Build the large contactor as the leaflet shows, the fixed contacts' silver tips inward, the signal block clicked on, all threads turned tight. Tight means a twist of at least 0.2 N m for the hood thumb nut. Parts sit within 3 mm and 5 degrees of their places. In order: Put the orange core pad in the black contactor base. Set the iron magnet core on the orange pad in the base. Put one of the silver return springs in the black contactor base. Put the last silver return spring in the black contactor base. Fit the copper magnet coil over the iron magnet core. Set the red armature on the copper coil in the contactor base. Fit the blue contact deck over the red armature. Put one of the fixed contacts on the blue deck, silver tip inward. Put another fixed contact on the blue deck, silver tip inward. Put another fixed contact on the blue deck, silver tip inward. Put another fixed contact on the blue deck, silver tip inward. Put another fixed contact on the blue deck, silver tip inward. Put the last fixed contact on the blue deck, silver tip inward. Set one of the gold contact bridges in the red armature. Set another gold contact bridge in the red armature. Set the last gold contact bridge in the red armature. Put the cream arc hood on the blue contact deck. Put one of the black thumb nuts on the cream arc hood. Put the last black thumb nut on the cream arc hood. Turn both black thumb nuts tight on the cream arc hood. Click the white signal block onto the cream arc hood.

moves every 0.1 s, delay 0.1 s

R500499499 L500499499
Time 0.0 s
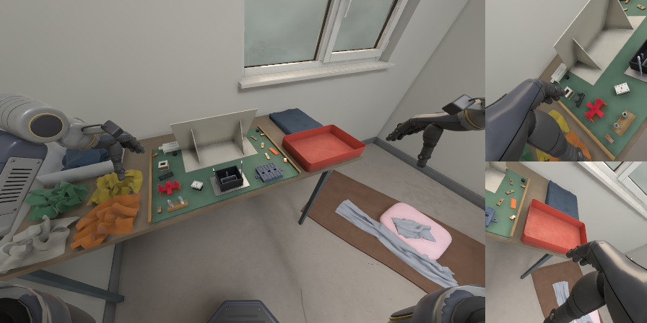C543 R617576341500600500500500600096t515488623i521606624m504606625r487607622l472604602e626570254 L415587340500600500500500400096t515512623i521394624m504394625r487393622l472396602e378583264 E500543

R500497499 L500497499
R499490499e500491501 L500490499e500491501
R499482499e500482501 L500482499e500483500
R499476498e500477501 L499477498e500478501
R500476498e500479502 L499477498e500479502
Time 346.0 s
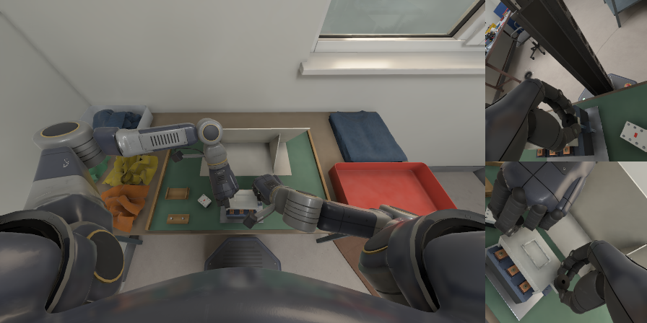C558 R516636297500600500463500593015t508532623i525562625m506562625r490541556l479541551e599613268 L482636297500600500469500595015t520469624i524440625m506438625r490458557l479459551e405575305 E500558

hold
Rt512519494i498491497m500492497r500501500 Lt493483494i498508497m500508496
Rt503506499i499497499m500498499r500499500 Lt498495499i499502499m500503499l500500501
Rt499499500i500501500m500501500 Lt500501500i499499500m500499500l500501501
Rt500498500i500502500m500502500r500499500 Lt500502500i500498500m500498500
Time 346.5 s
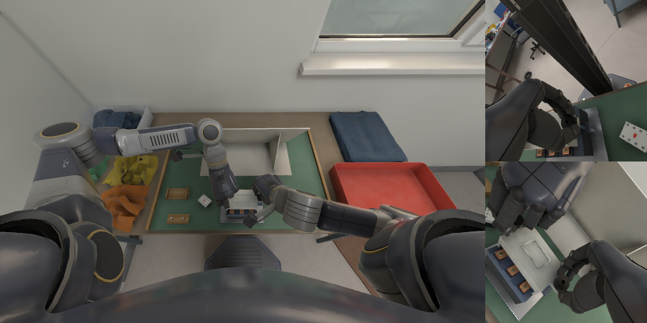C558 R516636297500600500463500593017t507530624i525562625m506563625r490542556l478542551e599613268 L482636297500600500469500595017t521470624i524439625m506437625r490458556l478459551e406575305 E500558

Rt501497500i500504500m500503500 Lt499503500i500497500m500497500
Rt502496500i500505500m500504500r500500501l500499501 Lt499504500i500495500m500495500r500501501
Rt505493500i499506500m500507500r500500503l500499504 Lt496506500i500491500m500494500r500501502l501502503
Rt506495500m500505500r500499503l501497504 L500499499t496504500r500502506l501501505
Rt505498500r500499506l501499505 Lt496502500i500496500r500501505
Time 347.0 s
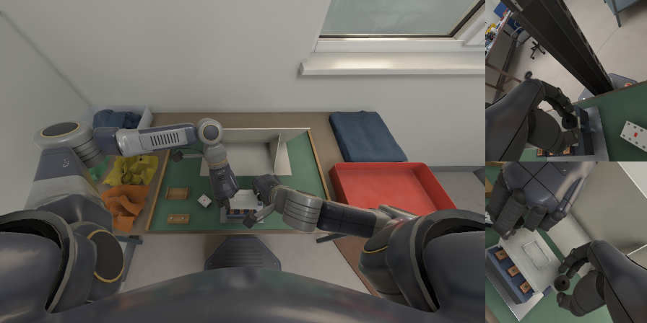C558 R516636297500600500463500593031t511523624i524569625m506570625r490541559l478540554e599613268 L483636297500600500469500595031t518476624i524430625m506430625r490459559l478461554e406575305 E500558

Ll501500503
Rl500500502 Lt498500500r500500502l500500502
Rt501500500r500500502l500500502 Lr500500502l500500502
Rr500500502 Lr500500502
Rr500500502l500500502 Lr500500502l501500502
Rr500500502 Lr500500502
L500500499500496500500
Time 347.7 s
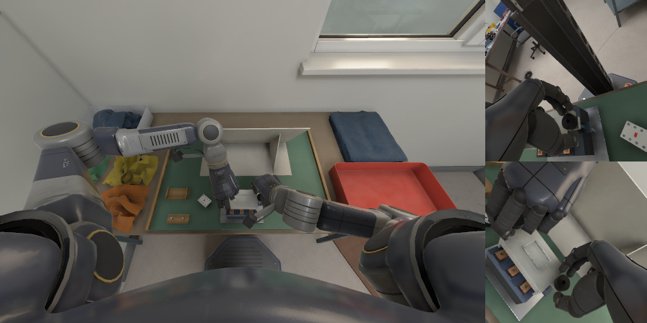C558 R516636297500600500463500593032t515523624i524570625m506570625r490540565l478539559e599613268 L483636297500600500469500595032t515477624i524430625m506430625r490460565l479461559e406575305 E500558

Rt501506499i499497499m500497499 L500500499500480500500t500494499i499503499m500503499l500500499e484500488
Rt500499500i499500500m500500501l501500501 L500500499500464500500t500499500i500501500m500501500l500501500
Rt501508499i500496499m500496499r500500499l501500499 L499499499501458500500t501492498i499504499m500504499r500500499l500500499e467502469
Rt500501501i501498501m500497501r500500501l501500500 L499499499501461500500t500499501i500502501m500502501r500500501l500500501
Rt500502501i501497501m500495500 L500499499500477499500t500498501i500503501m500504501
